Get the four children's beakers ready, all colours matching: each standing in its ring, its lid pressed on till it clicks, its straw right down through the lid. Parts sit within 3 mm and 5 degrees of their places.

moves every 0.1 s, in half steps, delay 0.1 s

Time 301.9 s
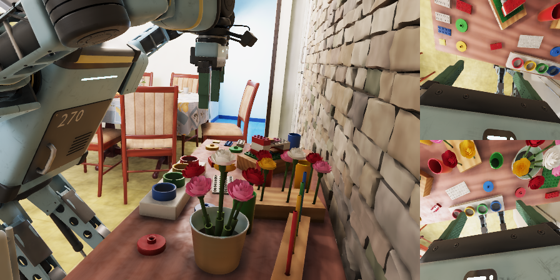C515 R502529421500600500479500402110e460488359 L510525522501600500479500402110e459474581

hold
B505502500
B518506499
B533510498
B543513498
B543514498
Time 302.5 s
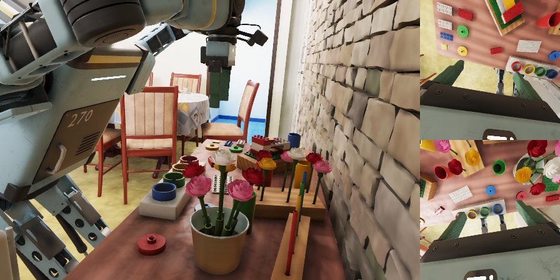C515 R511529421500600500479501402110e467488359 L519525522501600500479500402110e467474581

B534511499
B518506499
hold
hold
hold
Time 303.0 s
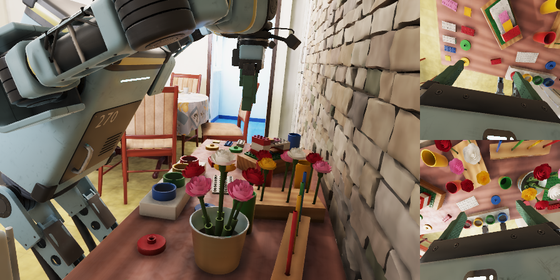C515 R524529422500600500478500402110e482488360 L533525523500600500479500402110e483474582

hold
hold
hold
hold
hold
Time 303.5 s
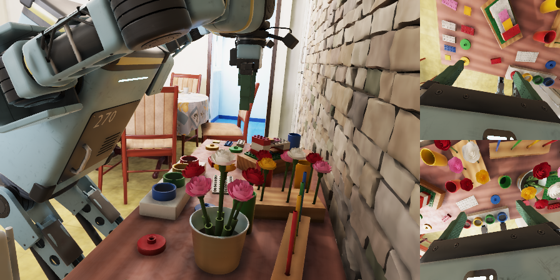C515 R524529422500600500478500402110e481488360 L532525523501600500479500402110e482474582

R500502500 L500502500
Re499494498 Le500492500
R500502500e499490498 L500502500e502486501
Re499486498 Le502480501
Re499484498 L500504500e502478501
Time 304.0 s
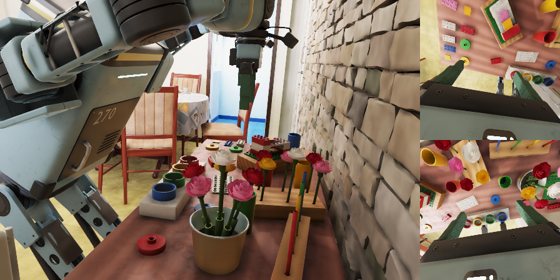C515 R524529422500600500478500402110e481486360 L533525523501600500479500402110e482471583

R502504499e498480499 Le502472499
Re498478499 L500502500e502470499
Re496478499 Le504468499
Re496476499 Le504464499
R499502498e494472502 Le503460497
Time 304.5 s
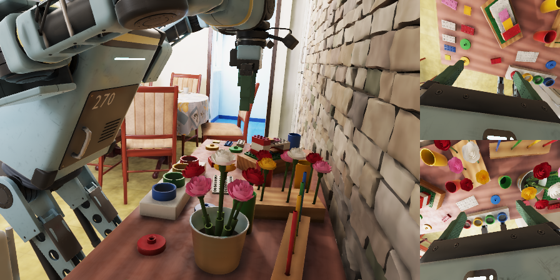C515 R524529422500600501478500402110e481482360 L533525523500600500479500402110e483465583

Re492472502 Le503460495
Re493472504 Le502462493
Re493474506 Le502464493
R500500500e493478506 L499500502e502468493
R500496500e493480506 L501498502e501472496
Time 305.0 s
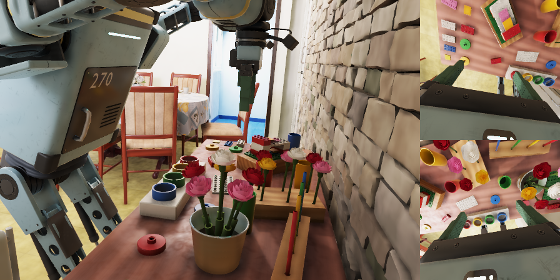C515 R524529422500600501478500402110e478473361 L533525523500600500479500402110e484453581

Re493484506 L500498500e501478496
R500498500 L500496500e501486496
Le499490496
hold
L500496500
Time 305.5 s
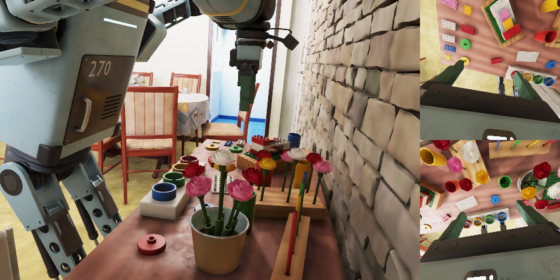C515 R524530422499600501478501402110e477471362 L533525523500600500479500402110e484449580

hold
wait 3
L501498502
L504496507499498498500
L506494515501496498500
L507492521501494496500
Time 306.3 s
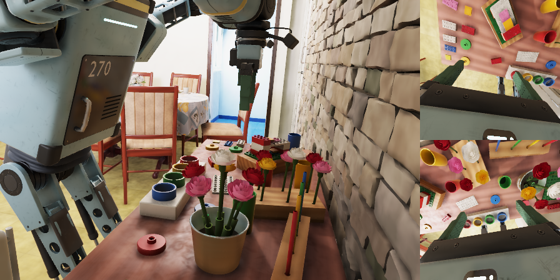C515 R524529422500600501478501402110e477471362 L533525524501600499480500402110e483449581

L511490526499494496500e483496513
L512490532499494496500e481496513
L512488538500492494500e477498516
L512488545500490494500e474502521
L512486546498488494500e473502522
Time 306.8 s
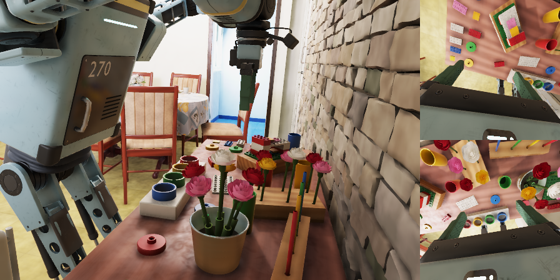C515 R524529422500600501478501402110e477471362 L536523531505600500485500401110e479449584

L513486550498488494500e471502522
L513486557498488492500e467506525
L511486559498486492500e464508528
L508492562498486492500e465512526
L508494562496486493500e463514526
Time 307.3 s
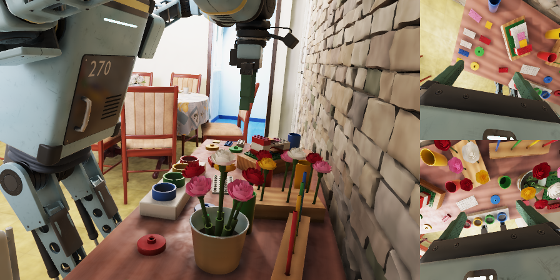C515 R524529422500600501478501402110e477470362 L539518547512599498498499400110e469451592

L506496563494486493500e464522528
L504498563494486493500e464524528
L501506562495486495500e466530527
L502508557492486494500e469532525
L501514553492488494500
